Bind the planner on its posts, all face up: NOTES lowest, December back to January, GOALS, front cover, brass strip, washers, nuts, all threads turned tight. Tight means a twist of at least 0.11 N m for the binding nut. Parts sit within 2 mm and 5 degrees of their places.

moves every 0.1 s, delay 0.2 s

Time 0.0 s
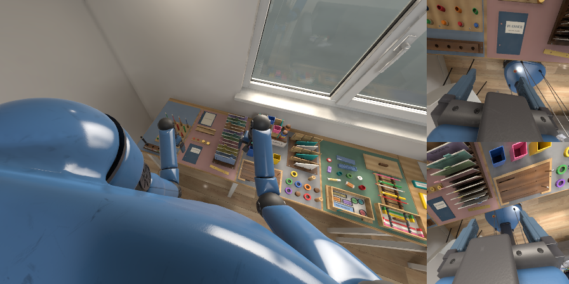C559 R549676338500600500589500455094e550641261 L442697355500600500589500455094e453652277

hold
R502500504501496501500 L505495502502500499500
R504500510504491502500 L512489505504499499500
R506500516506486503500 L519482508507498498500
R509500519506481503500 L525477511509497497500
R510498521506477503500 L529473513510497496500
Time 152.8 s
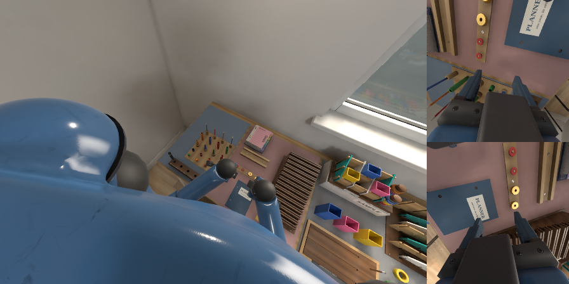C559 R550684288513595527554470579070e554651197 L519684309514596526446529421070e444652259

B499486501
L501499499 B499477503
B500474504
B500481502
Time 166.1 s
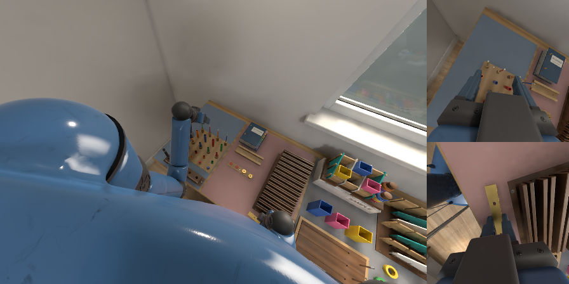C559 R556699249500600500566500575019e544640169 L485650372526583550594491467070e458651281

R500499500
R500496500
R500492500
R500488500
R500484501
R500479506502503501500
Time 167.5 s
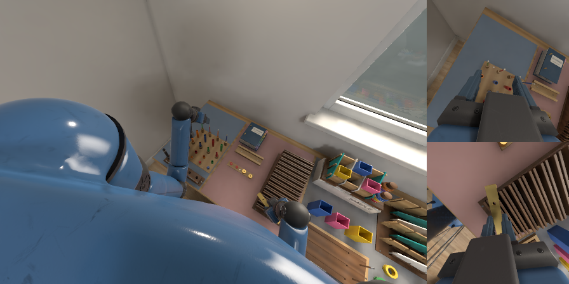C559 R565678270504597523589486543019e542647185 L485650372526583550594491467070e458651281

R530479551516525503500
R531480551516525505500
R531480551516525505500
R532480551517524506500
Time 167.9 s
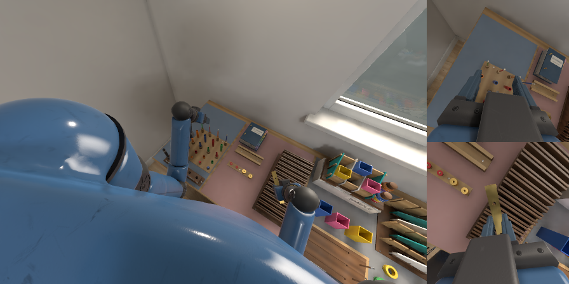C559 R580669294514589544599486498019e545652202 L485650372526583550594491467070e458651281

R532480550517523507500
R532480548516522508500
R531480547516521508500
R530481544516519508500
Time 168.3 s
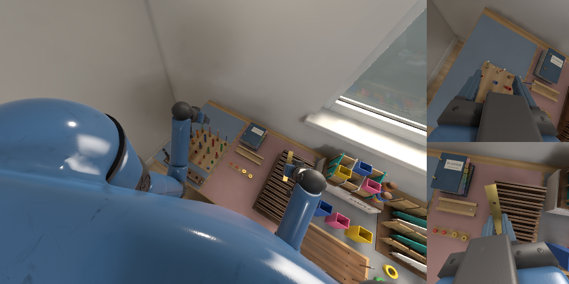C559 R593661313522580556594499465019e552653218 L485650372526583550594491467070e458651281

R528482541515518509500
R526484538513516509500
R523485533512513507500
R519488527510510506500
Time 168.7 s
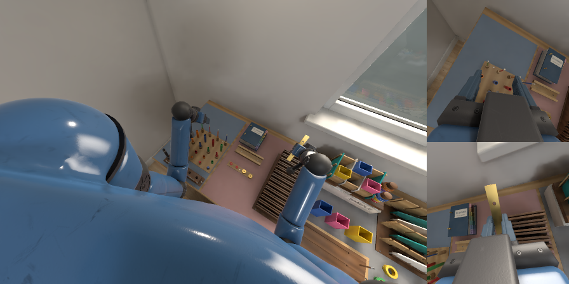C559 R606653332530569566578521442019e559651232 L485650372526583550594491467070e458651281

R514491520507508505500
R507495511504504502500
hold
hold
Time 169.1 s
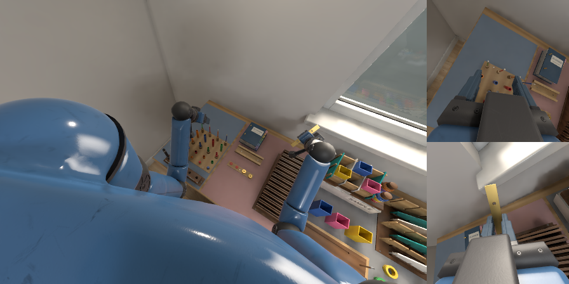C559 R614648343535563570567535435019e563649239 L485650372525583550594491467070e458651281

R499499499500500500500
hold
B500500501
B501504510
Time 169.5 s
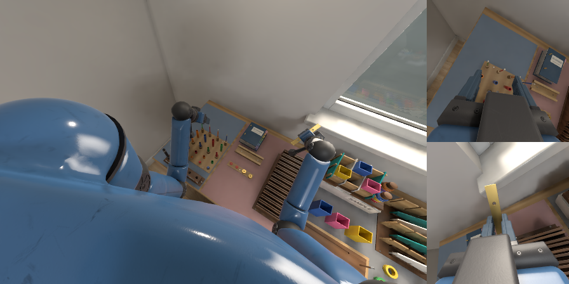C559 R614648343535562570567536435019e563649239 L485650372526583550594491467070e458651281

B503511526
B506519543
B507525555
B507529561
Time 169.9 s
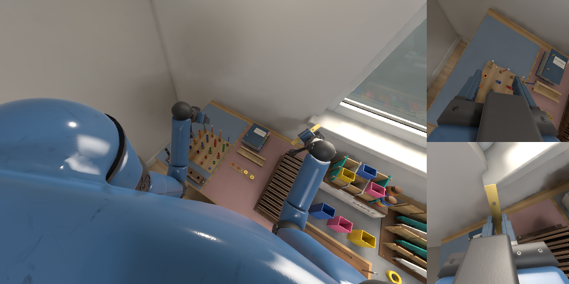C559 R614648344535562570567536435019e560649243 L484650372525583550594492467070e454651282

B507529562
B507525556
B505519544
B503511528
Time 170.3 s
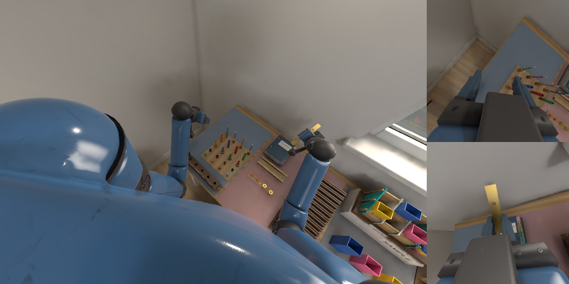C559 R615648343535562570567535435019e562649240 L485650371526583550594491467070e457651280

hold
hold
hold
hold
